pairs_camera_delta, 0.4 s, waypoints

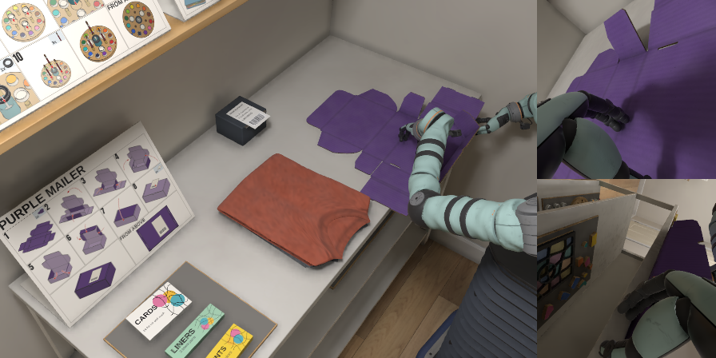R 656 -173 1755, -69 -5 72, -61 57 -55, 34, tips 13 17 104, 18 62 105, 4 64 105. L 432 -97 1649, -1 68 73, 30 70 -65, 71, tips 13 2 105, 18 -81 106, 3 -81 106. Base. Camera 1140, 0 -69 -72

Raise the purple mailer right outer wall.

R: position x=-5 y=-19 z=-23 rotation rx=-7.5 ry=-0.4 rz=+1.5 grip=-1 thumb thumb_x=-1 thumb_y=+0 thumb_z=+0 index index_x=+0 index_y=-1 index_z=+0 middle middle_x=-1 middle_y=-2 middle_z=+0 | L: position x=+0 y=+8 z=+7 rotation rx=-0.9 ry=+0.5 rz=-0.2 grip=+7 thumb thumb_x=-1 thumb_y=+3 thumb_z=-1 middle middle_x=+2 middle_y=-7 middle_z=+0 | base forward=+0 left=+0 turn_left=+0.0
